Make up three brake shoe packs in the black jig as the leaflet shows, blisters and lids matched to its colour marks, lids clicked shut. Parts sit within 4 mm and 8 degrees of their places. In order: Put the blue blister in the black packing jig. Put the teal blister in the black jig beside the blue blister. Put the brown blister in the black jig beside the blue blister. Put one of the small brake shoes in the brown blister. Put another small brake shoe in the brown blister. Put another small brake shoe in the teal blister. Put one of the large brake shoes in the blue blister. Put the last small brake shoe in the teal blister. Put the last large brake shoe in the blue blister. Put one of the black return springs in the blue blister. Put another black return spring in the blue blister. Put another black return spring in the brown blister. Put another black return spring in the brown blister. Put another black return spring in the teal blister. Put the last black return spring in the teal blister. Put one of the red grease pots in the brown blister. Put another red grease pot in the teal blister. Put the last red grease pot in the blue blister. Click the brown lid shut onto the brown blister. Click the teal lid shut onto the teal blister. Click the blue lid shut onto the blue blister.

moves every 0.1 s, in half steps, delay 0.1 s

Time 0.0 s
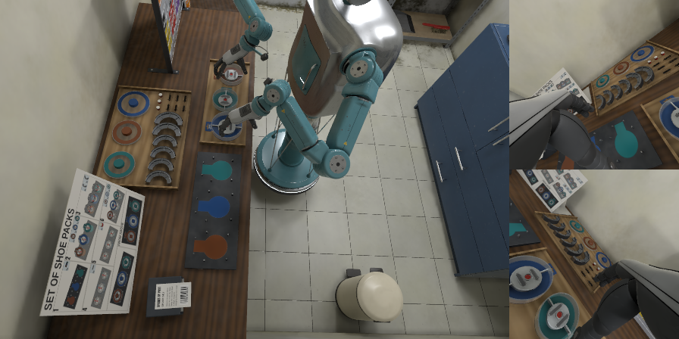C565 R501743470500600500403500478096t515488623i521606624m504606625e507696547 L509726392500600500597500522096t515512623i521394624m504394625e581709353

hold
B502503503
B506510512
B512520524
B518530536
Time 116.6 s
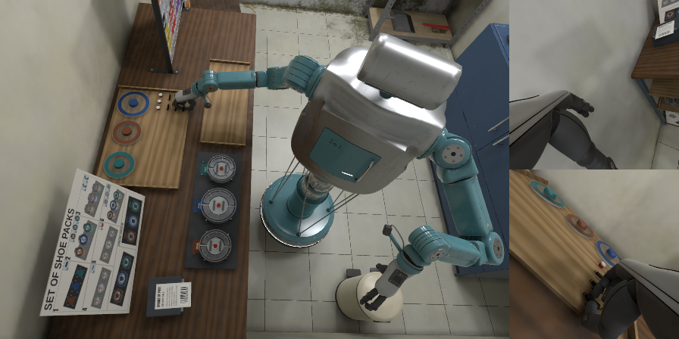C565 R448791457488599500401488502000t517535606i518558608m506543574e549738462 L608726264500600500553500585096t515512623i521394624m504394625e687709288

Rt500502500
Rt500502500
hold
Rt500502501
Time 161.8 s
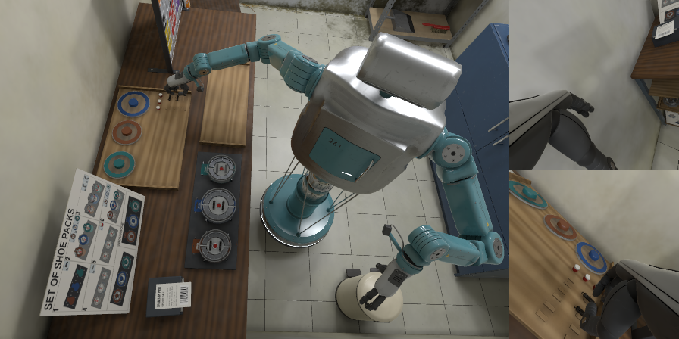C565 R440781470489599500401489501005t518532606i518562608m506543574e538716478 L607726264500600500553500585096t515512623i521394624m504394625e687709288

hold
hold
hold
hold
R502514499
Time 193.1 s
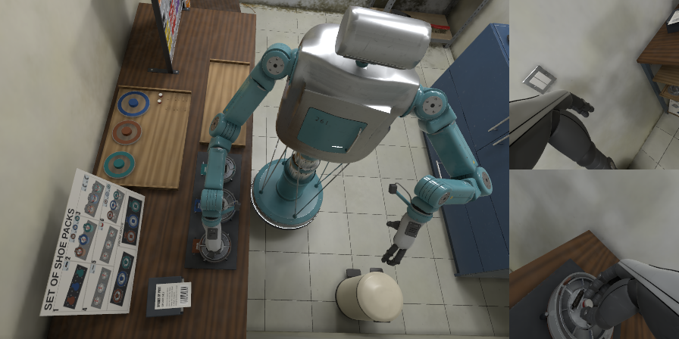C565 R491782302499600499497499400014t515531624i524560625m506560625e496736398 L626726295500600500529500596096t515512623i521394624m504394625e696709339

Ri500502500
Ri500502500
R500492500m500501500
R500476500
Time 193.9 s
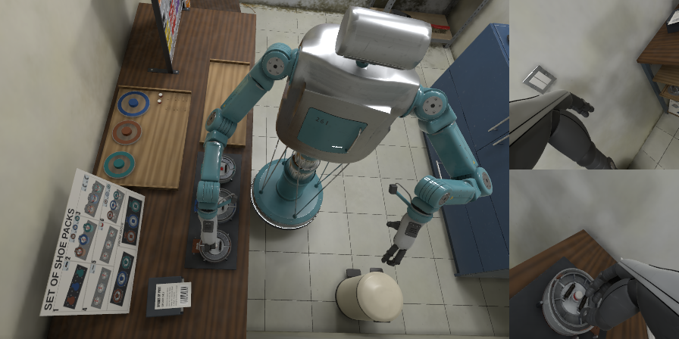C565 R486775308499600499493498400018t515530624i524563625m506564625e493736402 L626726295500600500529500596096t515512623i521394624m504394625e696709339

R430492596500512500500i500501500
R430492596500514497500
R430492596502514499500
R432494597500514500500e481478589
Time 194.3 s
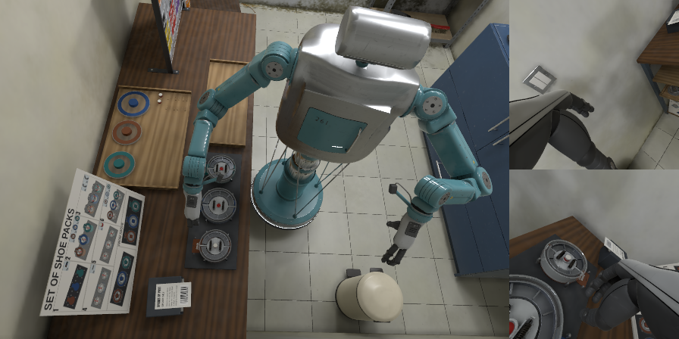C565 R471773329499600498483498401019t515529624i524564625m506564625e485734422 L626726295500600500529500596096t515512623i521394624m504394625e696709339

R434494601500514500500e490476590
R437494601502514499500
R440496601502514499500
R442498604500514500500
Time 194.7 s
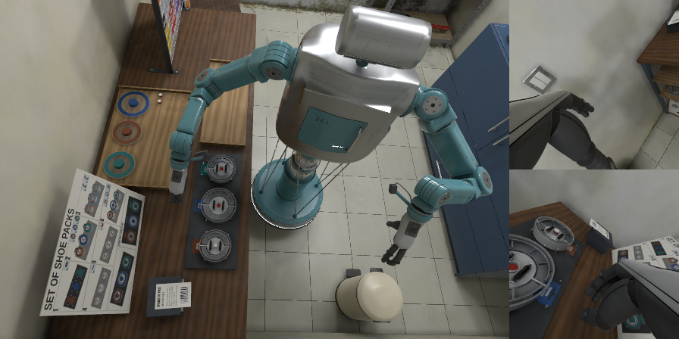C565 R456771350499600498473498404020t515529624i524564625m506564625e481728441 L626726295500600500529500596096t515512623i521394624m504394625e696709339

R445498607501514502500
R448500608503514500500
R450500608502514499500e532492564
R453500608500514500500
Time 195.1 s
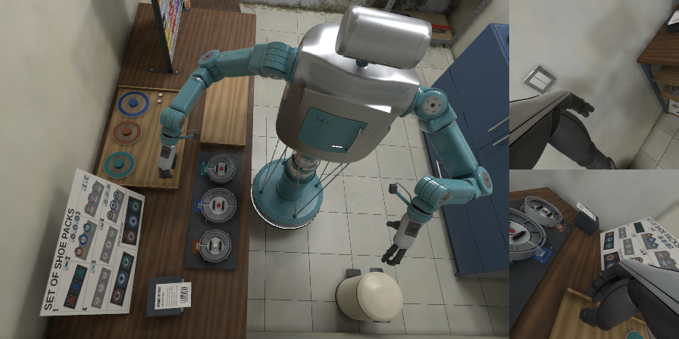C565 R443771376499600498462498407020t515529624i524564625m506564625e486722462 L626726295500600500529500596096t515512623i521394624m504394625e696709339

R457502610501514502500
R460504613503514500500
R461506615502514499500
R464506613500514500500
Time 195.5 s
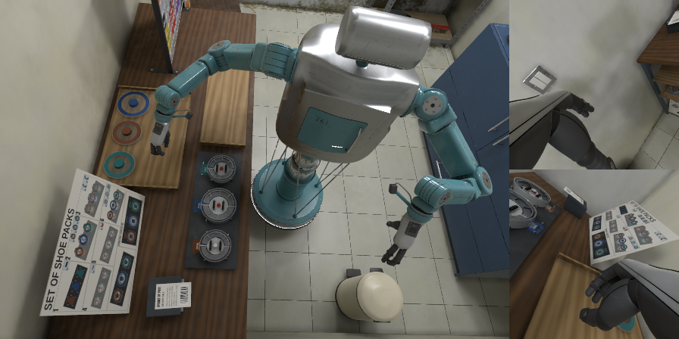C565 R434771400499600498453498412020t515529624i524564625m506564625e494721473 L626726295500600500529500596096t515512623i521394624m504394625e696709339

R468508614500514500500
R471510615503514500500
R474514615503514500500
R477516615500514500500
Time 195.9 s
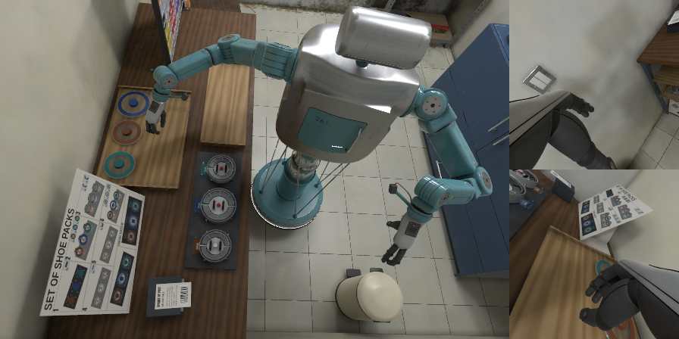C565 R428773422499600499445498417020t515529624i524564625m506564625e500720479 L626726295500600500529500596096t515512623i521394624m504394625e696709339

R479518616500514500500
R482520616500514500500
R483520613502514499500
R482518609502512499500
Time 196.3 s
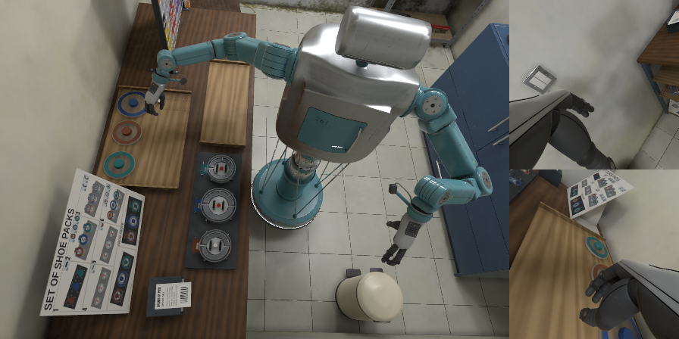C565 R423777447499600498437498423020t515529624i524564625m506564625e505719482 L626726295500600500529500596096t515512623i521394624m504394625e696709339

R485514591501510502500
R490510561501508502500
R495506532
R497502512
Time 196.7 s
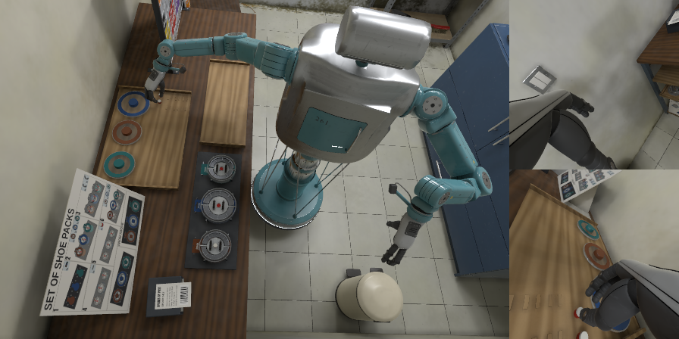C565 R420780464499600498432498427020t515529624i524564625m506564625e505719482 L626726295500600500529500596096t515512623i521394624m504394625e696709339

hold
hold
R499514498
R500530497
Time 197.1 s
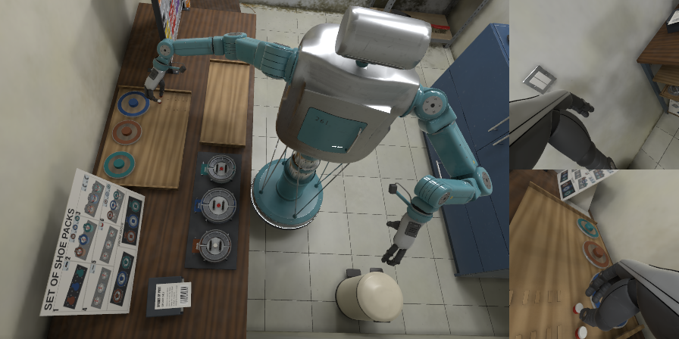C565 R420780465499600499431498427020t515529624i524564625m506564625e504719482 L626726295500600500529500596096t515512623i521394624m504394625e696709339

R502536499
R500532500
R500520500
hold
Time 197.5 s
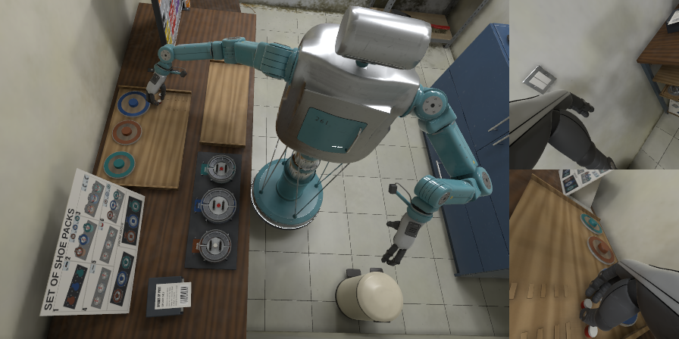C565 R420787465499600499431498427020t515529624i524564625m506564625e503721480 L626726295500600500529500596096t515512623i521394624m504394625e696709339

hold
Rt500502500i500499500m500498500
Rt500505500i500497500m500495500
hold
Rt500504500i500496500m500495500
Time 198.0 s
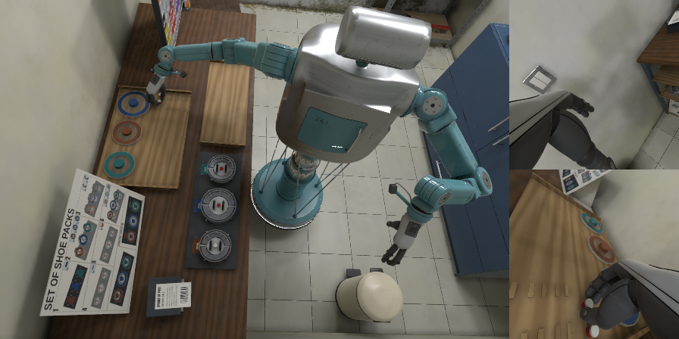C565 R420787464499600499431498427015t515532624i524563625m506561625e503722479 L626726295500600500529500596096t515512623i521394624m504394625e696709339

Rt500504500i500496500m500495500
Rt500499500m500495500
Rt500501499i500501500m500499499
Rt500506498i499500499m500499498
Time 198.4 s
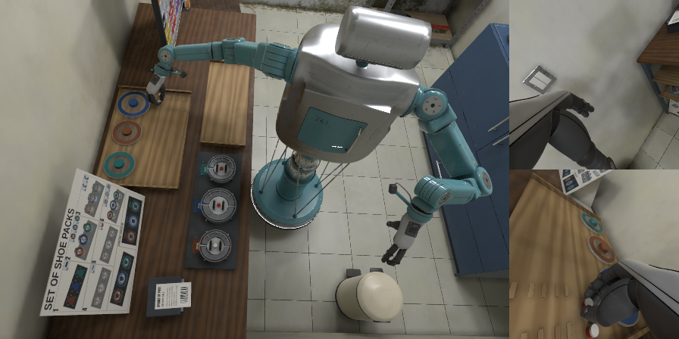C565 R420787464499600499431498427010t515533625i524559625m506557626e503722479 L626726295500600500529500596096t515512623i521394624m504394625e696709339

Rt501511497i499498499m500498498
hold
Rt500508498i500496499m500496499
Rt500507498
